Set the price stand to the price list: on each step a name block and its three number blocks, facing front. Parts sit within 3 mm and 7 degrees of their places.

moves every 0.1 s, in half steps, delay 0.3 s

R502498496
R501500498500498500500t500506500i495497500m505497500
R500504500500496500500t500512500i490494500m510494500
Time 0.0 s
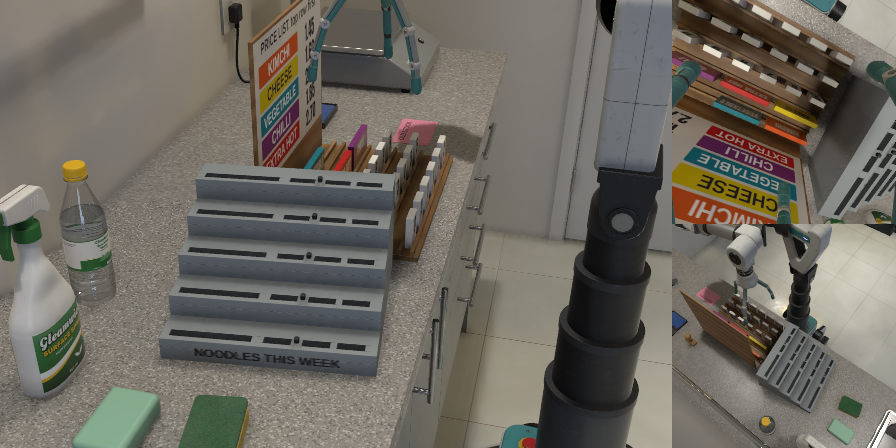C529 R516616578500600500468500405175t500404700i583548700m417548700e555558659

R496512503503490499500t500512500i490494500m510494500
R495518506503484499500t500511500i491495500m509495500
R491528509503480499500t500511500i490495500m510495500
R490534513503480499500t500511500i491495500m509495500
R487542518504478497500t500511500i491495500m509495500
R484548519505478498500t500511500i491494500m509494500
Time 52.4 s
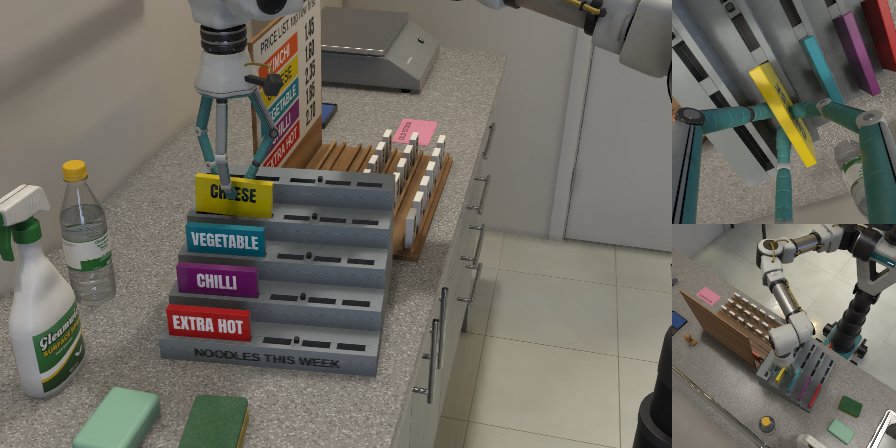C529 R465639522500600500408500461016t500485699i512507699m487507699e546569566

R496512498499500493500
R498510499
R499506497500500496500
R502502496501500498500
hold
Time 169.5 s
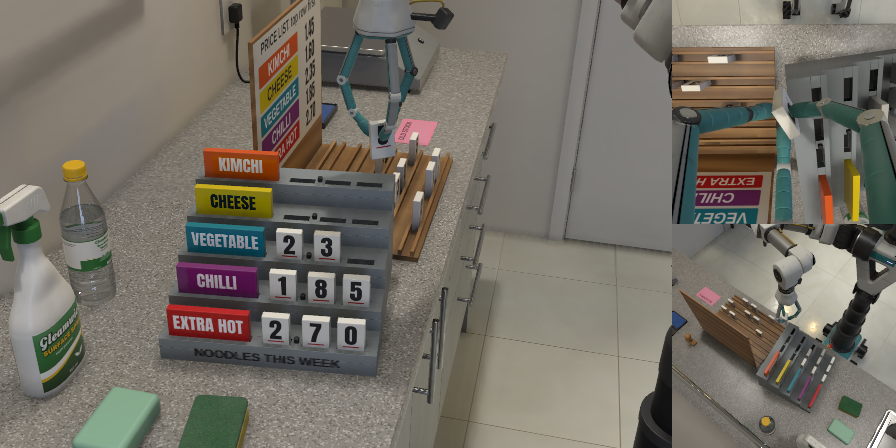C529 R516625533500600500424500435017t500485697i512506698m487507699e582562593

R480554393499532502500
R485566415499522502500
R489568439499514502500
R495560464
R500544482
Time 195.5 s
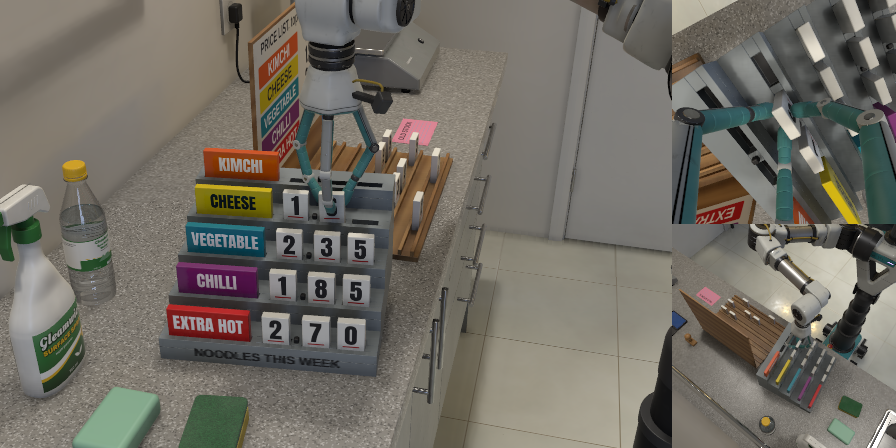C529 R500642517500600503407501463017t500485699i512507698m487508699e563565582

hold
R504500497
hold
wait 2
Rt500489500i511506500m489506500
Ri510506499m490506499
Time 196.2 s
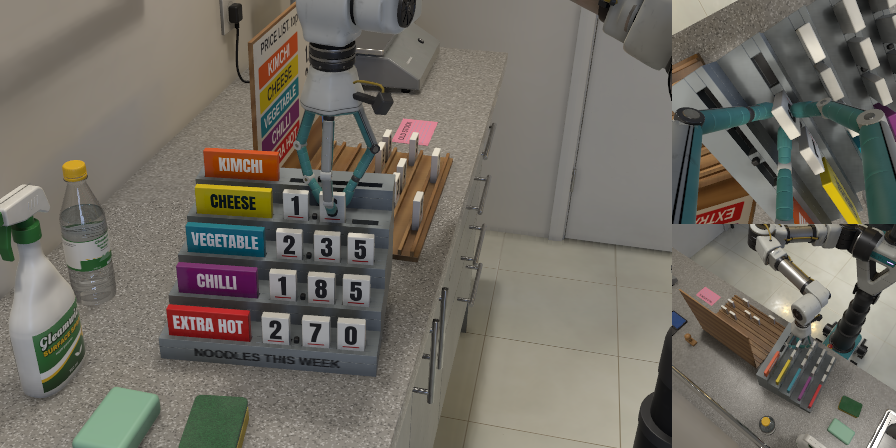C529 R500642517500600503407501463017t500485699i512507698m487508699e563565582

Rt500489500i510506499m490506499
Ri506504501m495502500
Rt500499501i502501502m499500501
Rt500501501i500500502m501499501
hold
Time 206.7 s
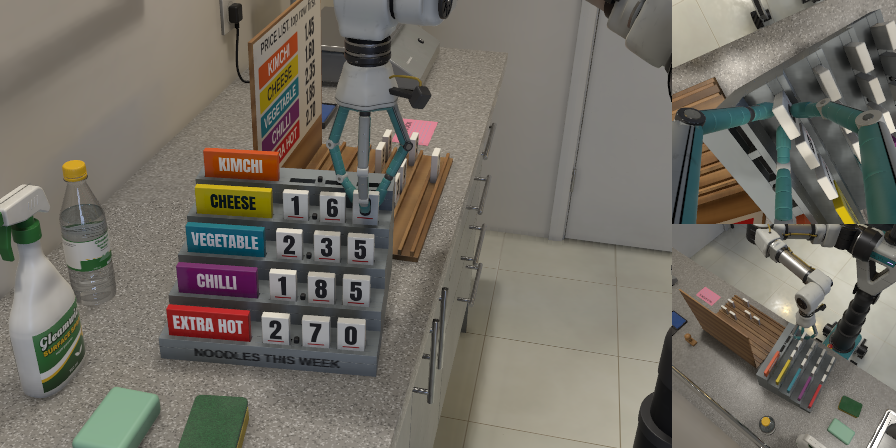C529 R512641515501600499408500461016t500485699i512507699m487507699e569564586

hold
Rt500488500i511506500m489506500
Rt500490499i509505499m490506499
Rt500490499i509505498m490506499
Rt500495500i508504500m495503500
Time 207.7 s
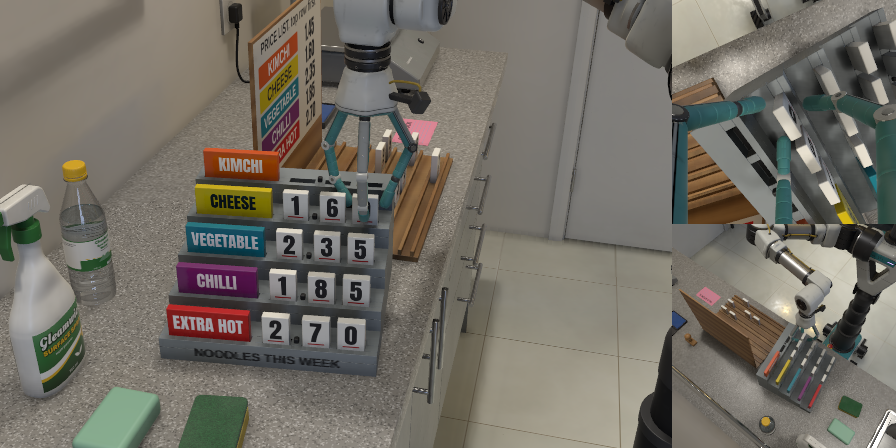C529 R512642516501600499408500461042t500473699i524514699m476514699e569565586

hold
R502478496
R503460499502498501500
R508448511502488501500
R512450526500476500500
R520460543500466500500
R523474555500460500500
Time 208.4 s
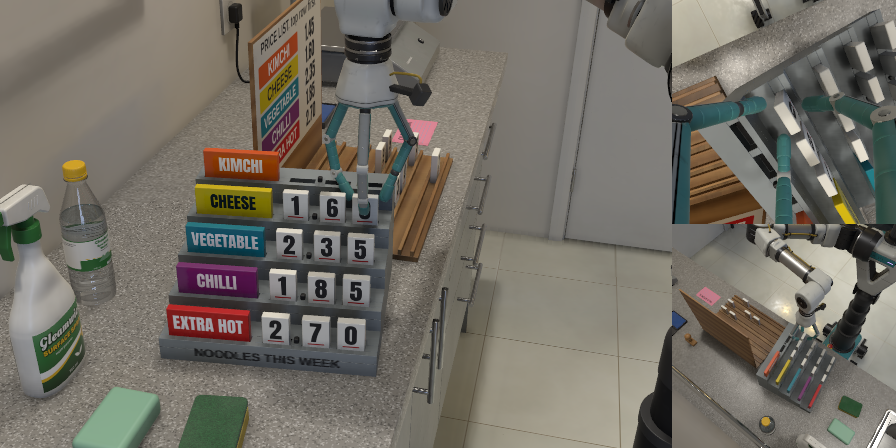C529 R512638516500600500409500459041t500473699i523514699m477513699e570563586

R528486567500458500500e562510536
R530492576500456500500
R536500588502456501500
R539506596502454501500
R542512604503454499500
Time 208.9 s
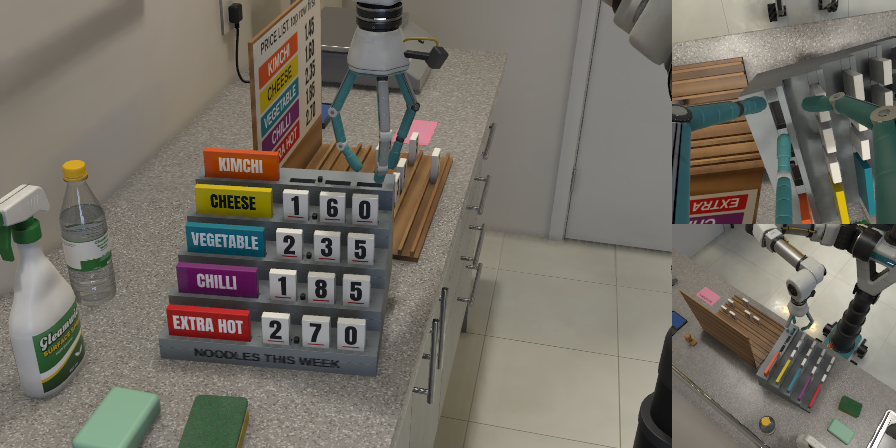C529 R517632531500600499427500432041t500473699i523514699m477513699e582564593

R543516609503454499500
R545522614503454499500
R548526618502454501500e607540526
R549530621500454500500e608534520
R547534620500454500500e600536514
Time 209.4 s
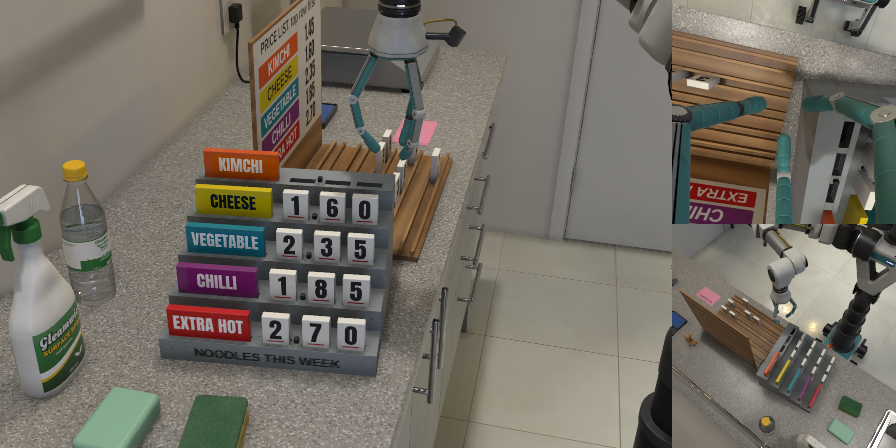C529 R525635552500600500451500413041t500473699i523514699m477513699e601572602

R546538617502454501500
R547540615503452499500
R544542612502452501500
R542542606502452501500
R540542598502456501500
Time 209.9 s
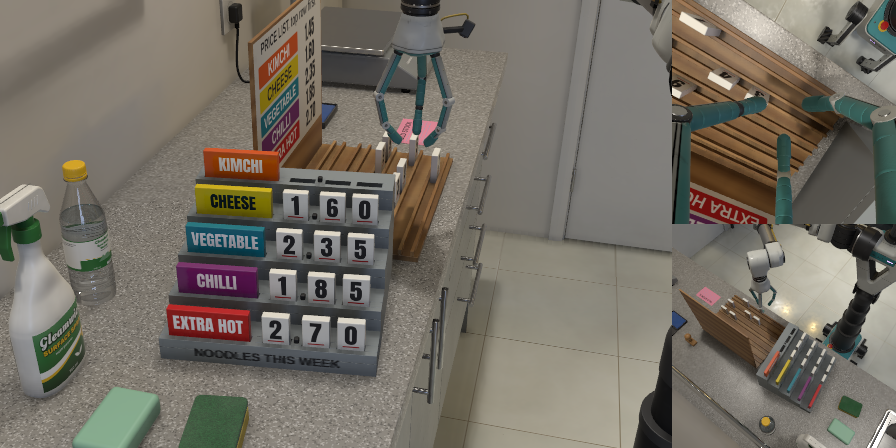C529 R535643579500600499484499401041t500473700i523514699m477513699e623580605

R539542591504458502500
R534544582504462502500
R529544574502468501500
R522540552
R514532531
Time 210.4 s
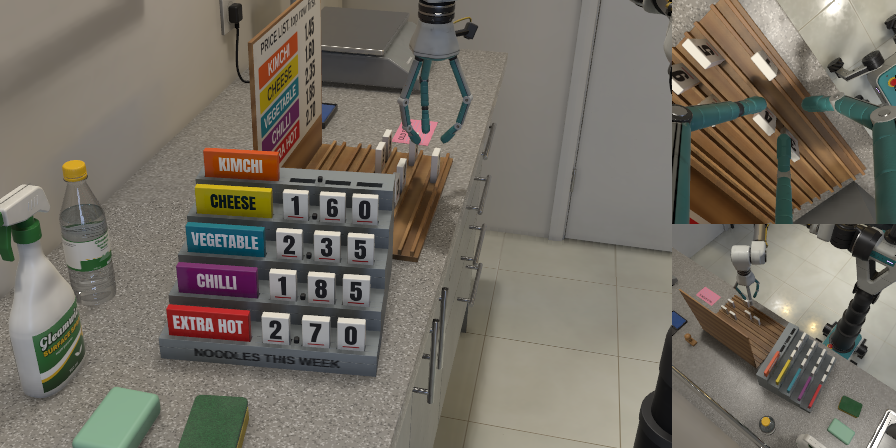C529 R544653600500600499517500401041t500473700i523514699m477513699e636584604

R507520512
R504508502502498501500
hold
hold
hold
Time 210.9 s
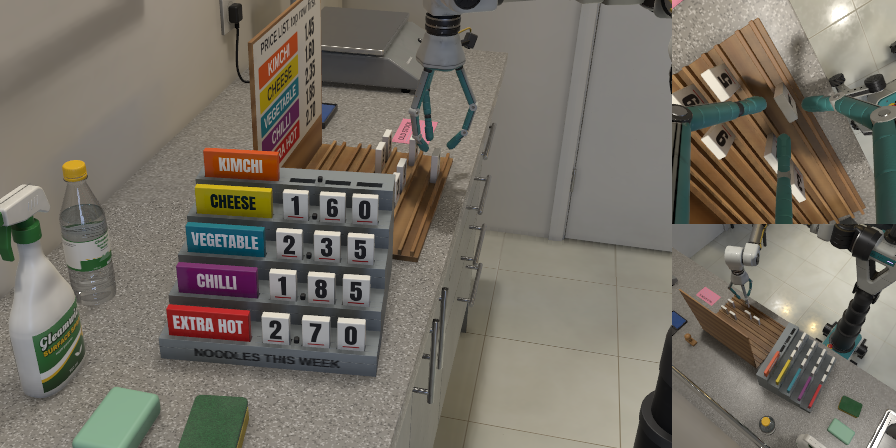C529 R546660608500600500525500403041t500473700i523514699m477513699e639585603

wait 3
R502496496
hold
hold
R501516498
R501534498500502500500
R502544496
R502536496
R502522496
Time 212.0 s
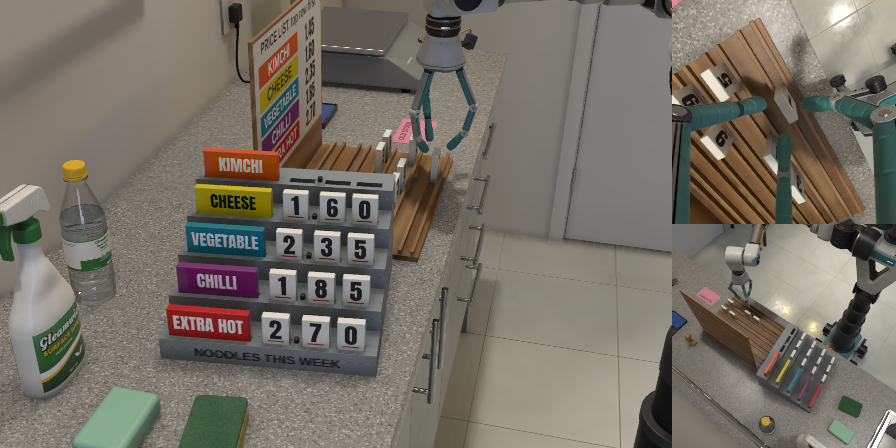C529 R546662608500600500526500403041t500473700i523514699m477513699e639586603

hold
hold
hold
hold
Rt500512500i490494501m510494500
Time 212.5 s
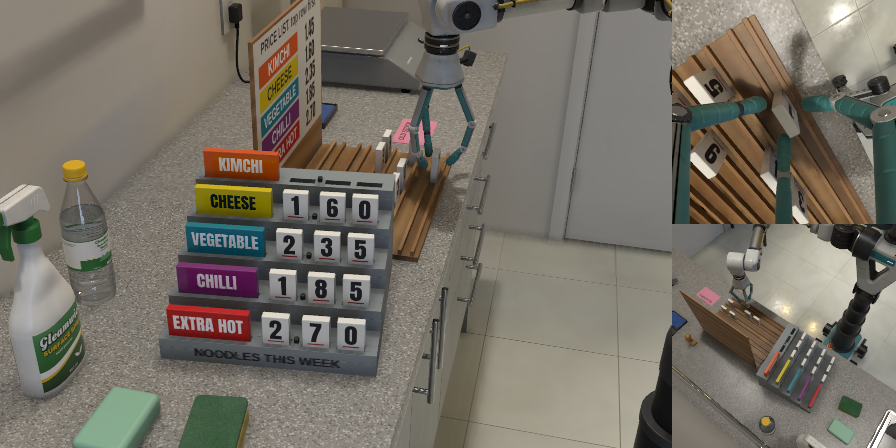C529 R546668608500600500525500403041t500473699i523514699m477513699e638586604

hold
Ri490494500
hold
hold
Ri496498499
Ri495497498m501501500
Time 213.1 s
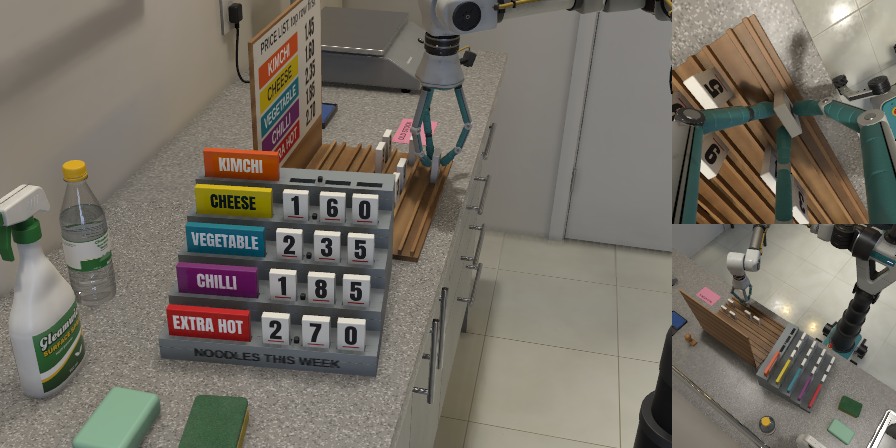C529 R546668608500600500525500403019t500484700i513508700m486508699e638586604

Rt500501500i494496498m502501500
Ri494495498m503501500
Ri493495498m504502500
Rt500502499
Rt500503499i493495497m504502499
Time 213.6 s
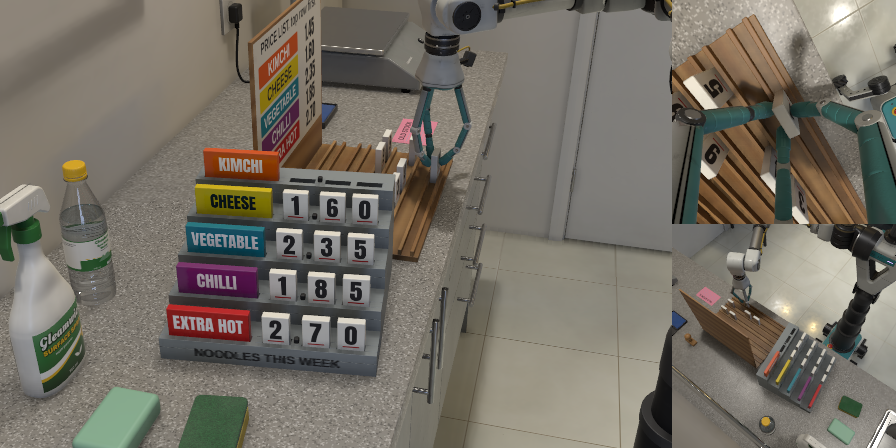C529 R546668608500600500525500403018t500484700i512507700m486507700e638586603

Ri492495497
hold
R502486496
R500468496500502500500
R494448488500510500500
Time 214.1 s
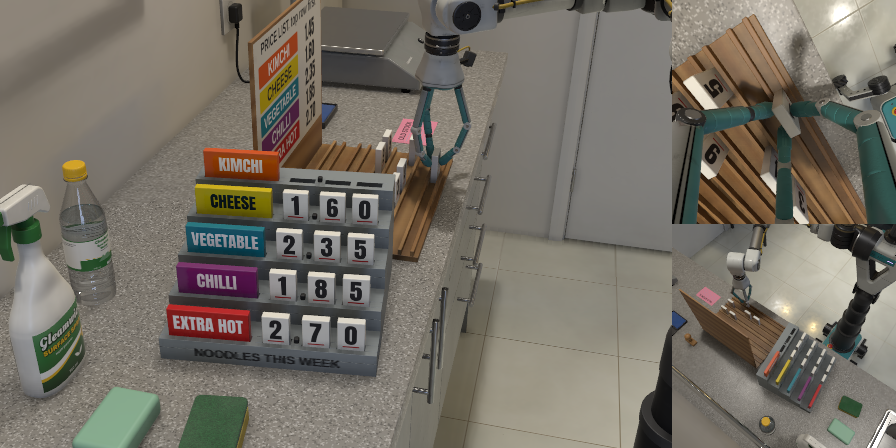C529 R546668608500600500525500403017t500485699i512507700m487508700e638586603

R484434477500522500500
R474430461500532500500
R468434451501538498500
R461436442501542498500
R454436434500544500500
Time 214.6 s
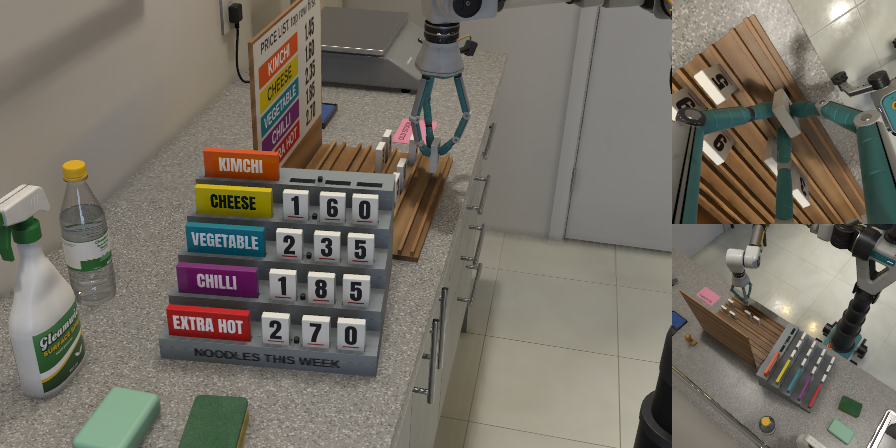C529 R544658605499600500514500401017t500485699i512507700m487508700e637585604

R447436426500546500500
R441436419500546500500
R437436413500544500500e422462496
R434438407500544500500e417454494
R431438403500546500500e412454489
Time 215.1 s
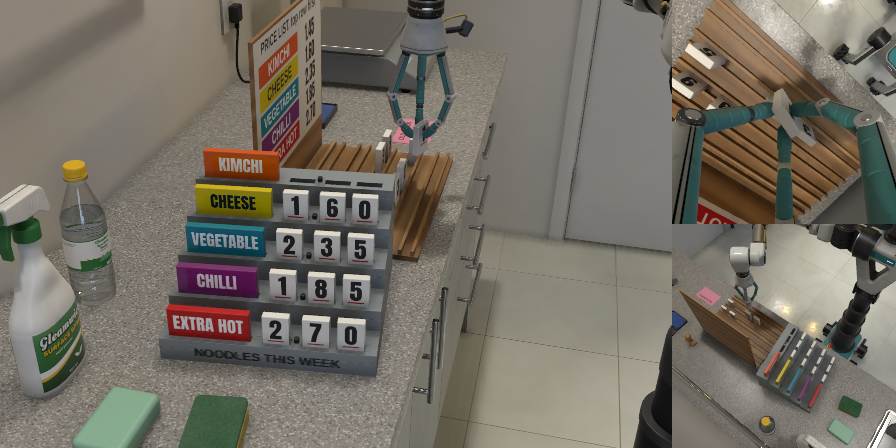C529 R535646593500600500485500401017t500485699i512507700m487508700e624582605

R431442399498546499500e404458483
R427446397497546501500e402462478
R427450397499546502500e405460472
R426454399499546502500e407458467
R430460400500546500500
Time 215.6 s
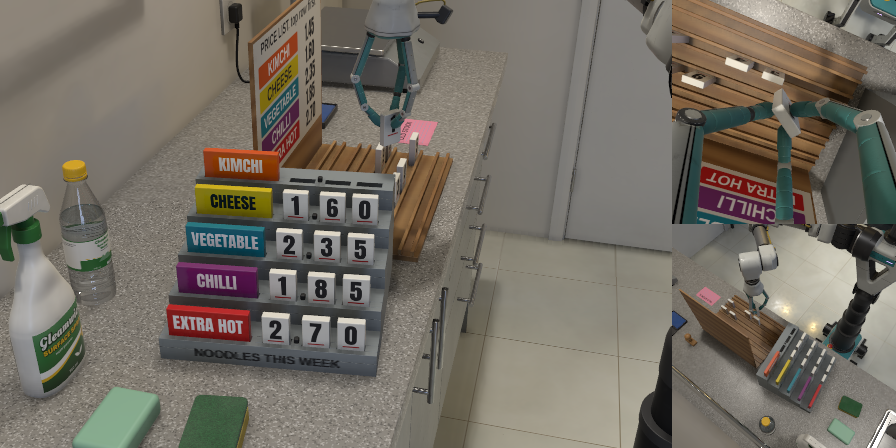C529 R520634573500600501453501412017t500485699i512507700m487508700e603572602

R433464404500546500500
R435472407499546502500
R439478414499546502500
R444486418499544502500
R447496424500540500500
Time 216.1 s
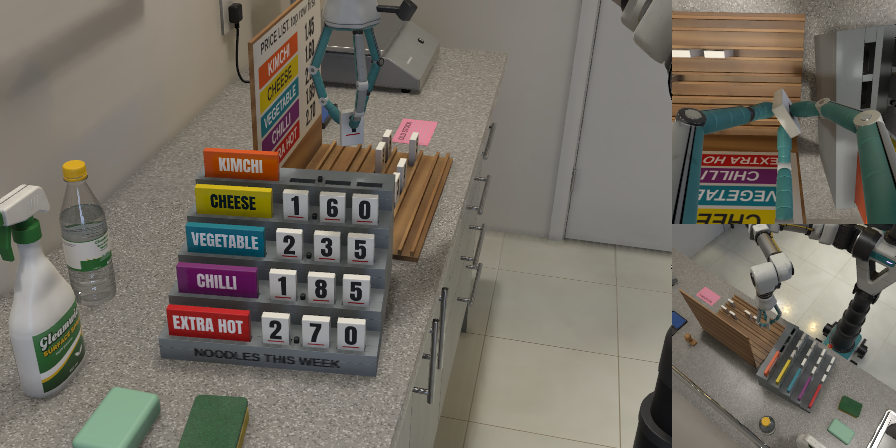C529 R504625552501600501425501433017t500485699i512507700m487508700e582563593

R450508428499534502500e442488459
R460518444499524502500
R475524464
R491522482
R499514493
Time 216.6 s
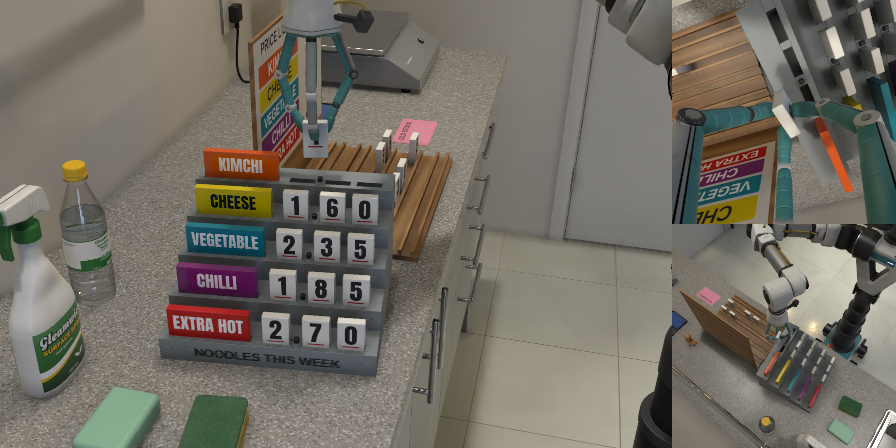C529 R491624536500600500409501459017t500485699i512507700m487508700e567560584

hold
hold
hold
R500502496500502500500
R500506496
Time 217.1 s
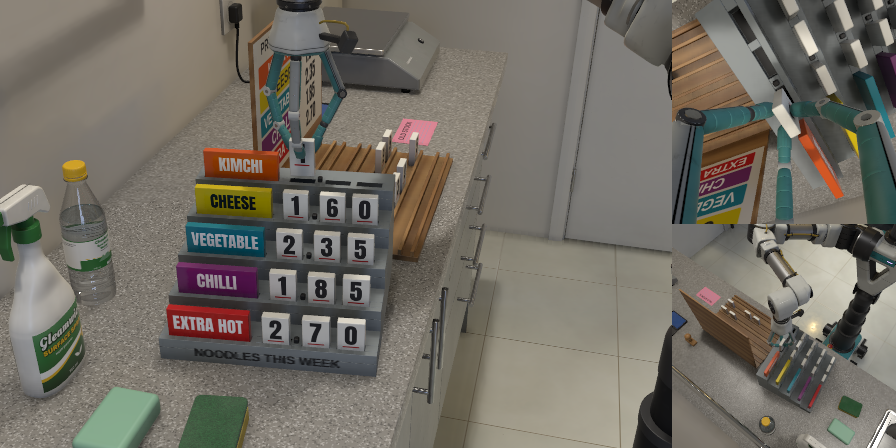C529 R489628533500600500408500462017t500485699i512507700m487508700e566561583

R500510496
R500510496
R502508496
R502508496
R502512496
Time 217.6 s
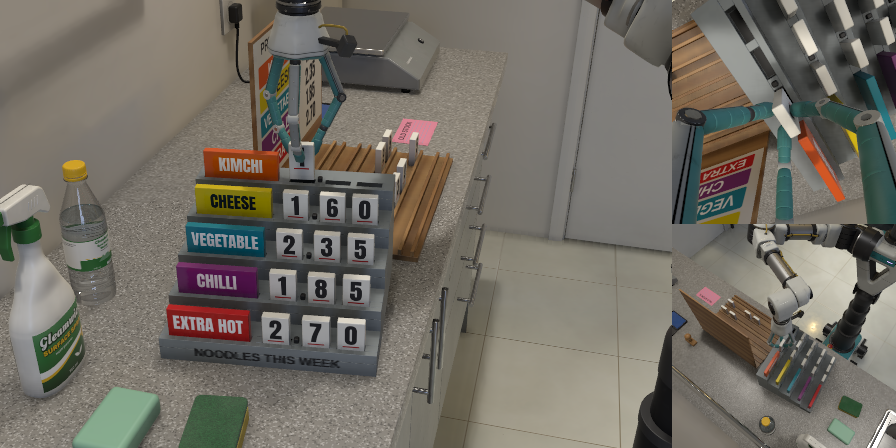C529 R489630532500600500407500463017t500485699i512507700m487508700e565562583

R502514496
R502514496
R501510498
hold
hold
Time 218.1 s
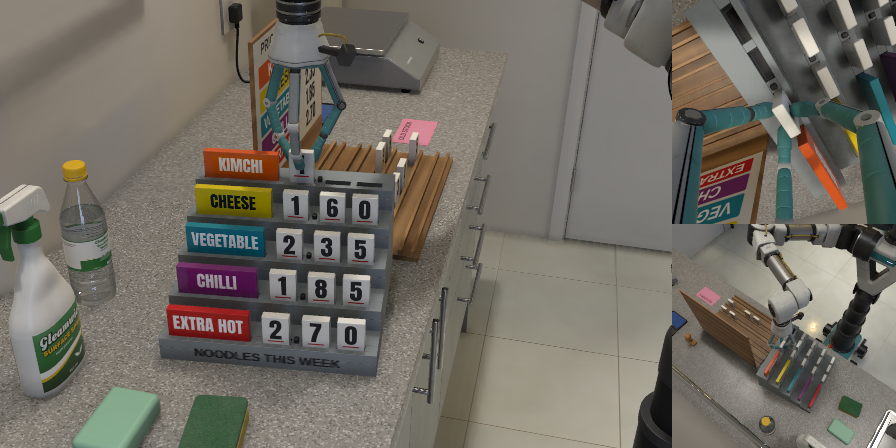C529 R489633532500600500407500463017t500485699i512507700m487508700e565563583

hold
Rt500488500i511506500m489506500
Rt500490499i510506499m490506499
Rt500490499i510506499m490506499
R504498497t500495500i506504500m495503500
Rt500498501i502502501m499500501
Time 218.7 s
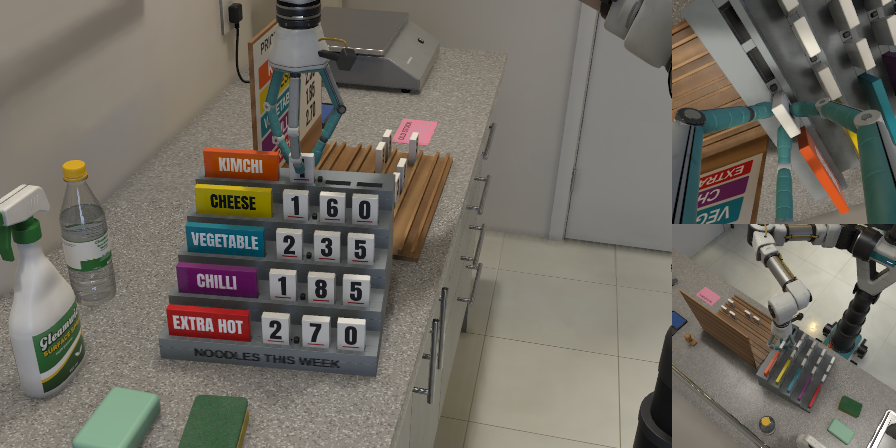C529 R489634532500600500407500463029t500478699i516509699m482511699e565564583

Rt500501501
Rm502498500
Ri499499500
hold
hold
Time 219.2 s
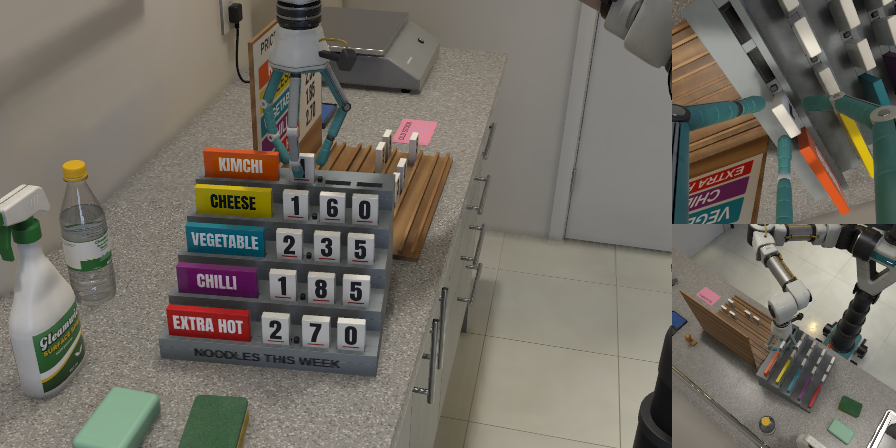C529 R489634532500600500407500463041t500473700i524514700m477514699e565564583

R502478496
R503460499
R508448506500488500500
R516454517500476500500
R522468528500464500500e527494517
R527482537502460501500e534498523
R531496546503456499500
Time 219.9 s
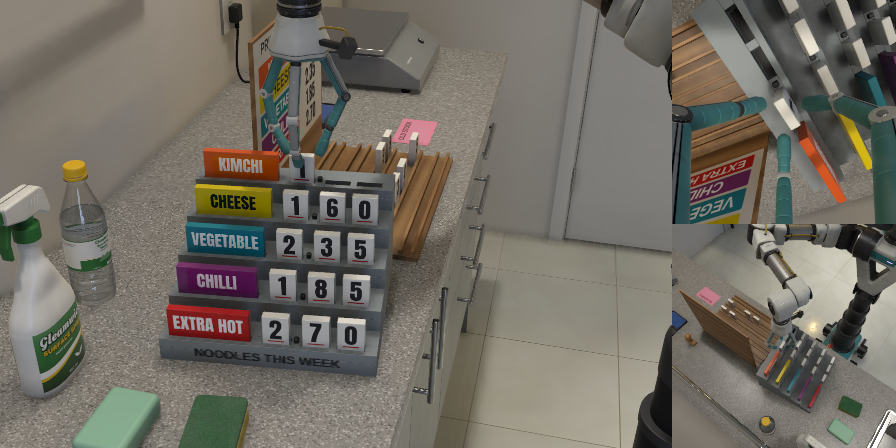C529 R489628533500600500409500459041t500473700i523513700m477513699e567561584

R535504552501456498500
R541512559500454500500
R544518565500456500500
R550524572500454500500
R551530575501454498500
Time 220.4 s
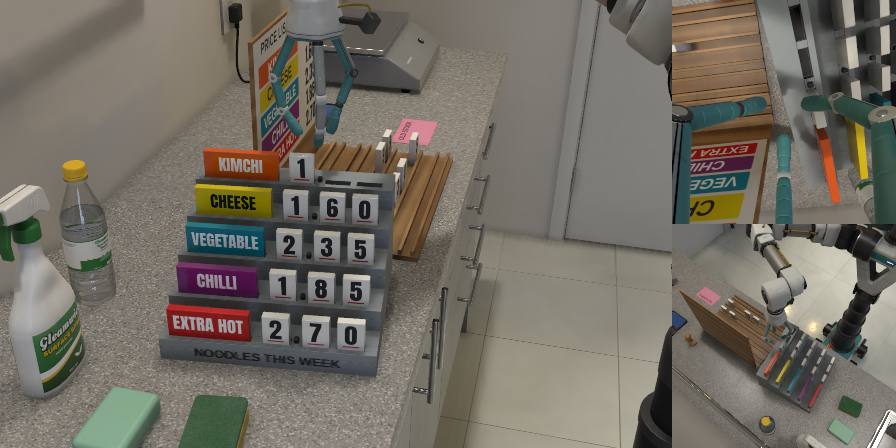C529 R496626544500600500428500431041t500473700i523513700m477513699e575563590

R554536579501454498500
R554542581500454500500e579532535
R556546582500454500500
R556548582502454501500
R555550579502454501500
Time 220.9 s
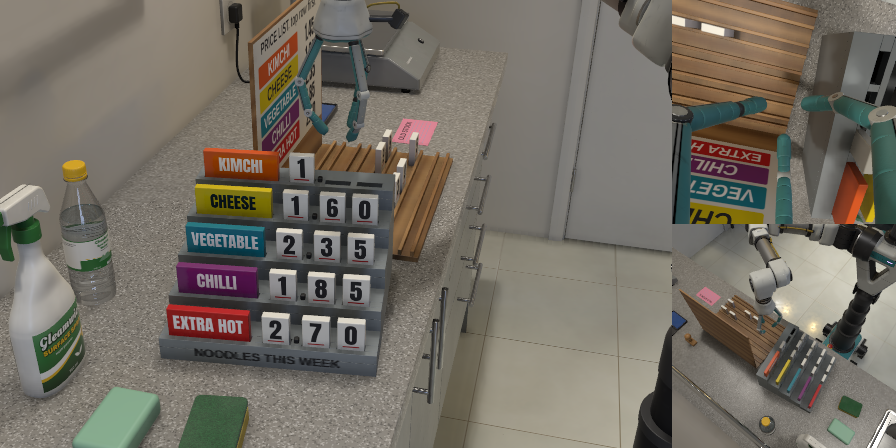C529 R506632559500600500453500412041t500473700i523513700m477513699e591571598

R554552579503454499500
R553550576501452498500
R550550572500452500500
R545548568502454501500
R545546563502456501500
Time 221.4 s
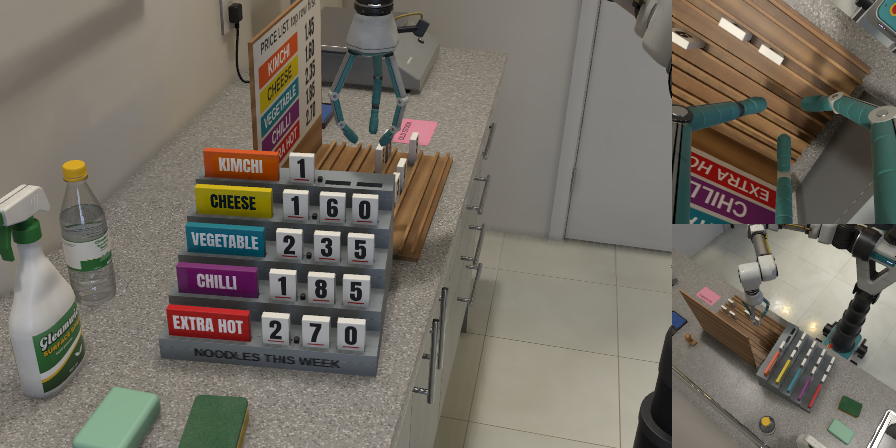C529 R518644578500600500486500401041t500473700i523513700m477513699e607578603

R541544559502460501500
R537544553500468500500
R528538540502480501500
R517530524502490501500
R509516509
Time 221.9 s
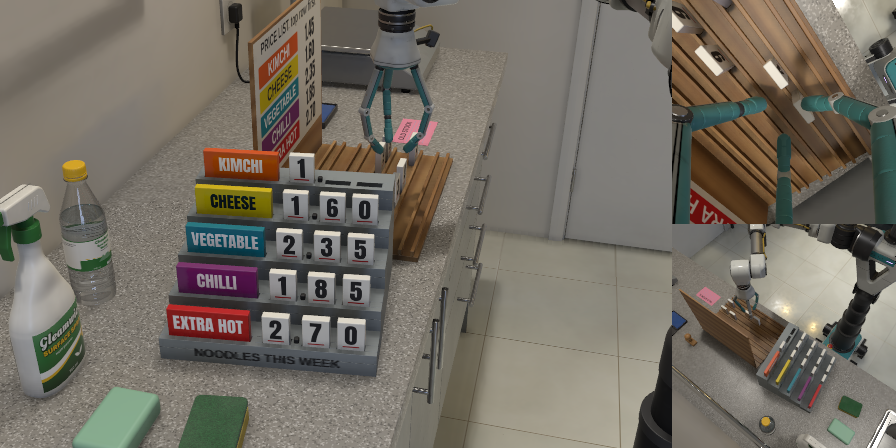C529 R527655593500600500519500402041t500473700i523513700m477513699e619583605

hold
hold
hold
R501516498
R501536498
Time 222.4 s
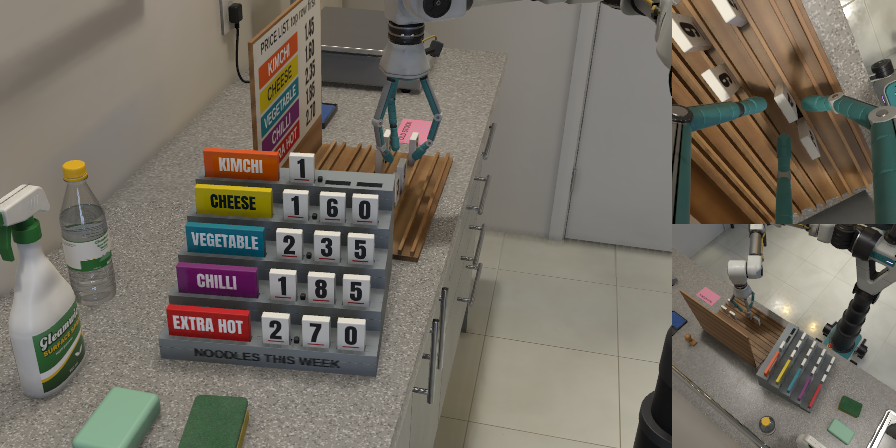C529 R530660597499600500525500403041t500473700i523513700m477513699e622584605

R501546498
R501540498500500500500
R502522496
R502508496500500500500
hold
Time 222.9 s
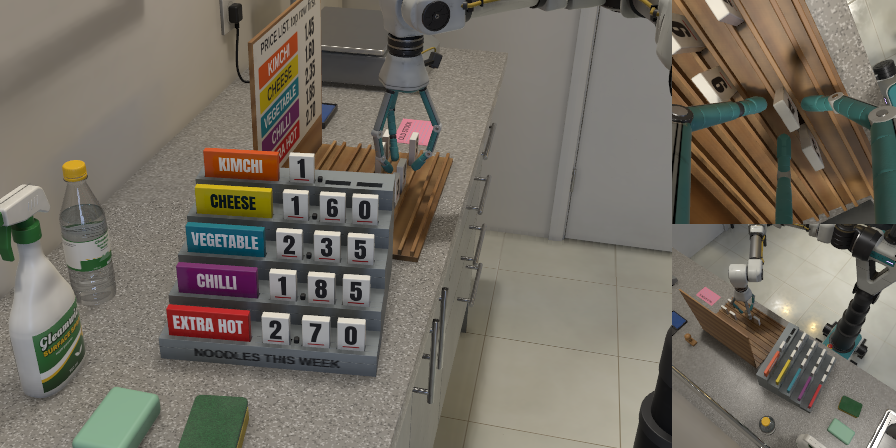C529 R530667597500600500525500403041t500473700i523513700m477513699e622585605

hold
hold
Rt500511500i488493500m510494500
hold
hold
hold
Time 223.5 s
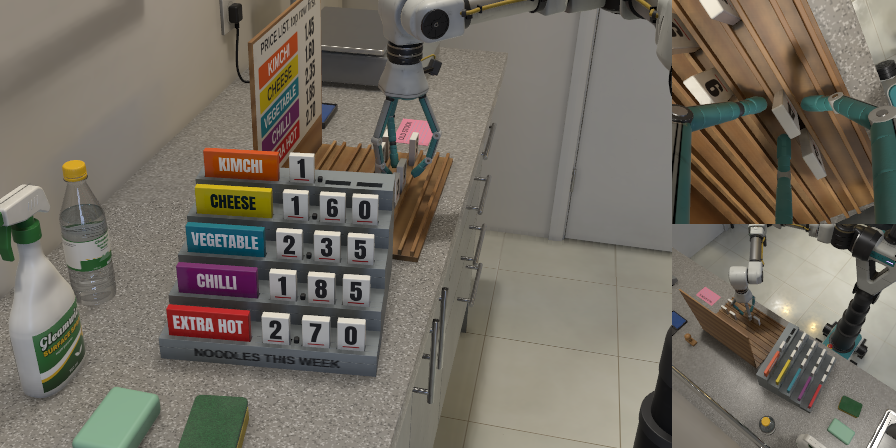C529 R530668597500600500525500403035t500476700i520512700m479512699e621586605

Rt500502500i497499499
Rt500503499i496498498m502500500
Rt500503499i495498497m503500500
Rt500503499i494497497m504500500
Ri494496498
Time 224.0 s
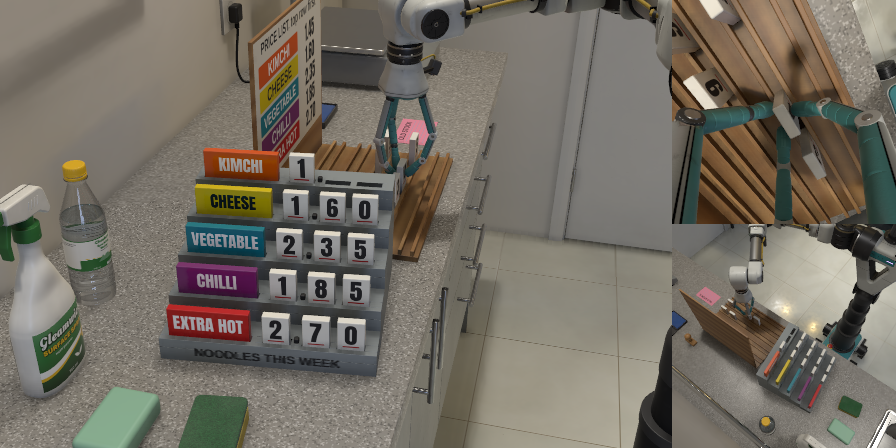C529 R530668597500600500525500403018t500484700i512507700m486508700e621586605

Rt500502500i493495498m504500499
Rt500501500i493494498m504500498
Ri492494499
hold
hold
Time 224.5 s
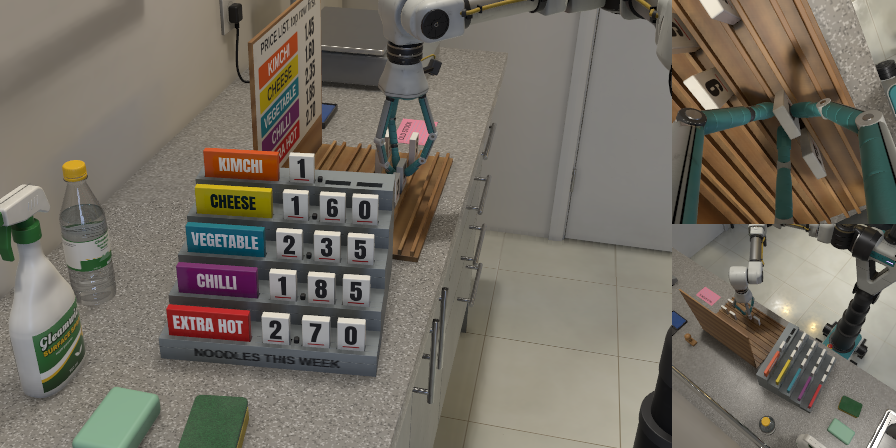C529 R530668597500600500525500403017t500485700i512507699m487507700e621586605

R501478498500502500500
R500456496500504500500e504488502
R498430490500514500500e499484502
R497418483500524500500e499482497
R492418474500534500500e490482498
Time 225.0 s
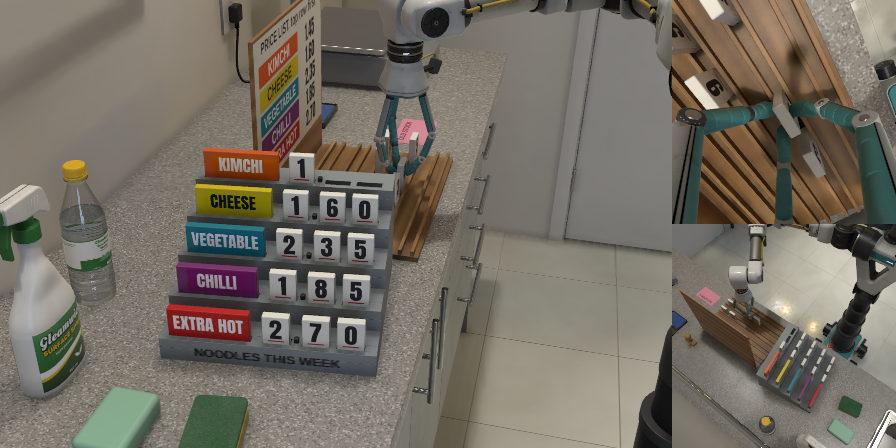C529 R530664597500600500524500403017t500484700i512506701m487507699e622585605

R488422465500540500500
R484428455500542500500
R479430446500544500500
R475432435500544500500
R471432426500546500500
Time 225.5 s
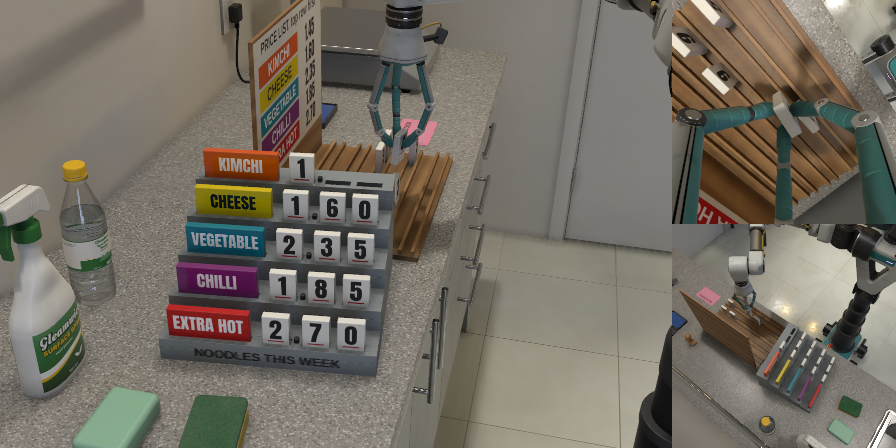C529 R527648591499600500497500400017t500484700i512506701m487507699e619581605

R469434417500546500500
R466436409498546499500e437466488
R462440402498544499500e434460484
R459442399500544500500
R460448397500546500500
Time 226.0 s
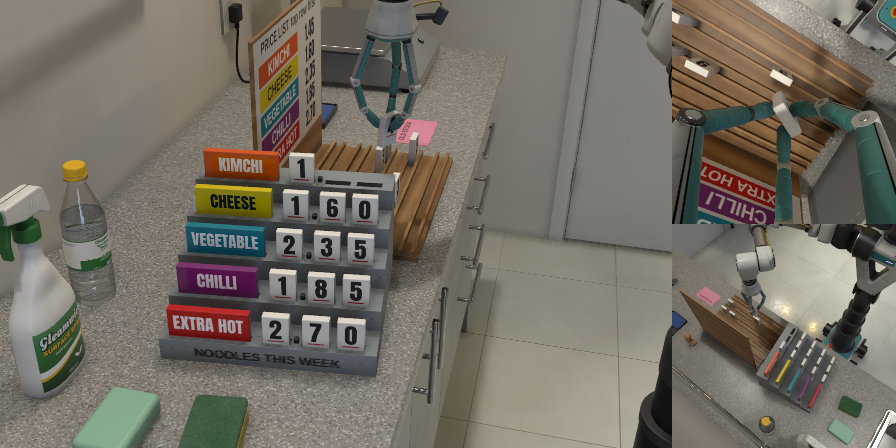C529 R521635576499600501467500406017t500484700i512506701m487507699e608575603

R460452397500546500500
R461458400498546499500
R462464402498546499500e433464468
R466472409499546502500
R467480416499546502500
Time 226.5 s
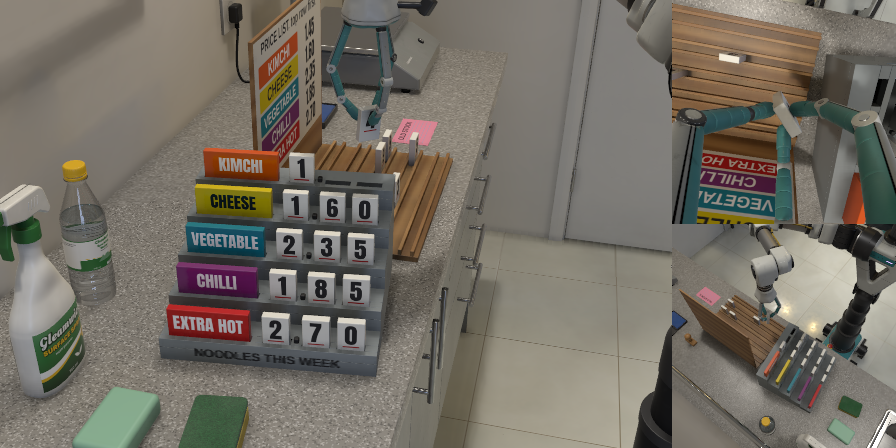C529 R512624555500600501437501422017t500484700i512506701m487507699e591566598

R472490425499546502500
R474498433500544500500
R479512441500540500500
R482526449499532502500
R489534464499520502500e482508491
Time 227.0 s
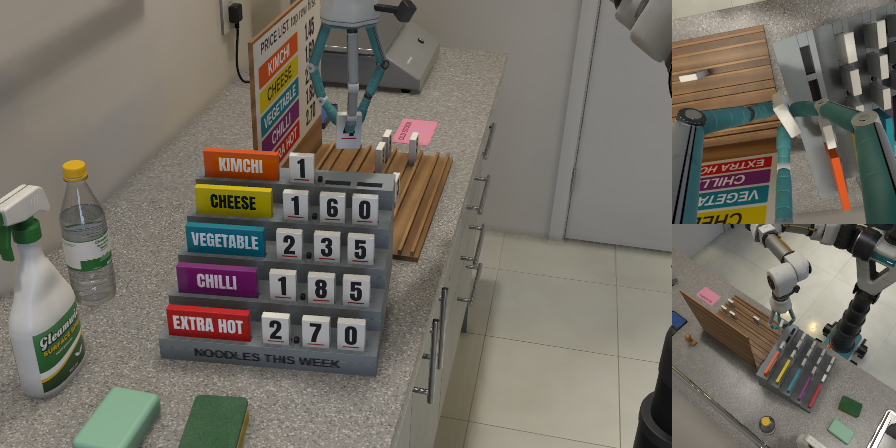C529 R505621537500600501414500448017t500484700i512506701m487507699e578560590

R496534480e494510499
R500524491
hold
hold
hold
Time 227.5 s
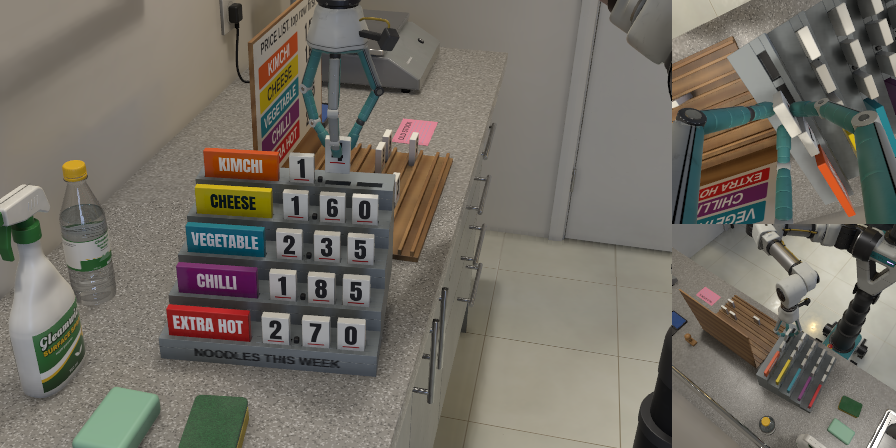C529 R502628531500600501408500462017t500484700i512506701m487507699e573561588

hold
R503498499493500501500
R503498499487500500500
R503500499487500500500
R501504498489500499500
R502506496
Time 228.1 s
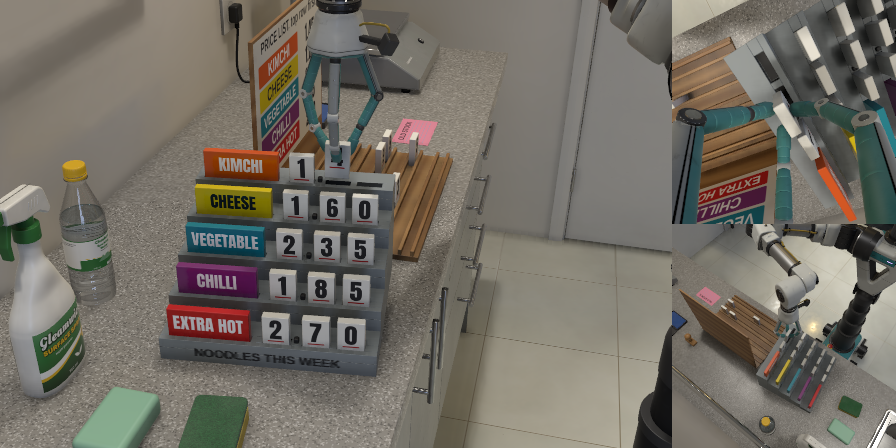C529 R502628531499600497408498462017t500484700i512506701m487507699e574562589

R502506496
R502506496
R502506496
R502506496
R502508496
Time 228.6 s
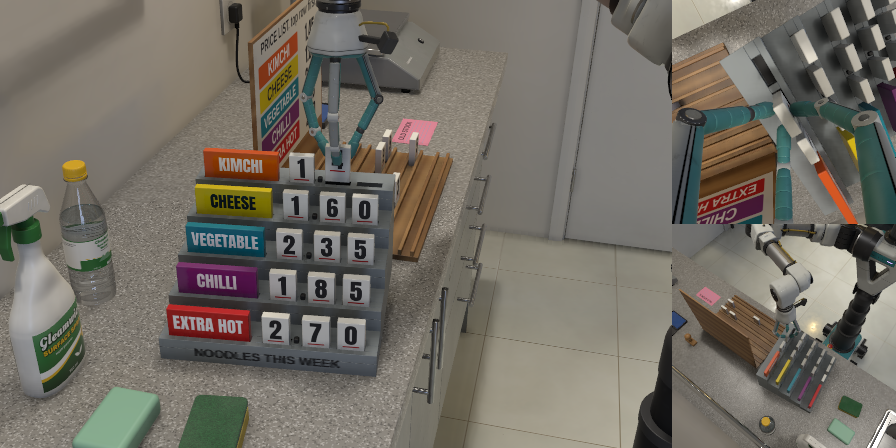C529 R502630530500600492408497462017t500484700i512506701m487507699e575564590

R502510496
R502514496
R501512498
R503510499
R504506497
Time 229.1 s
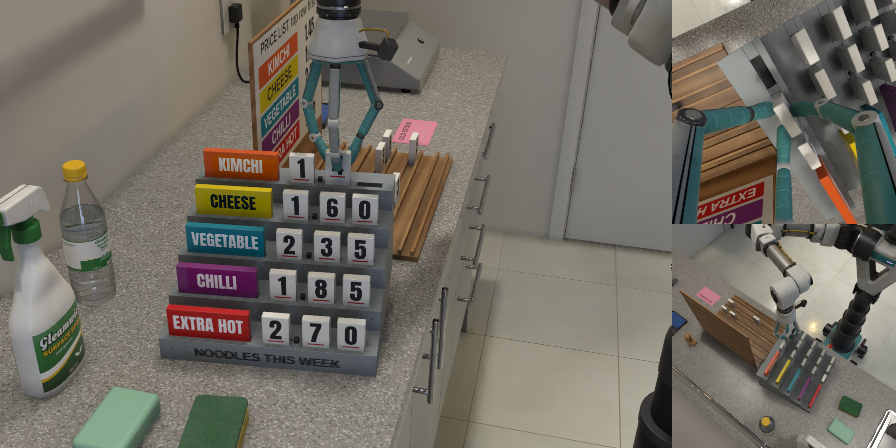C529 R502632530500600492408497462017t500484700i512506701m487507699e575565590

hold
hold
hold
Rt500489500i511506500m489506500
Rt500491499i510505499m490505499
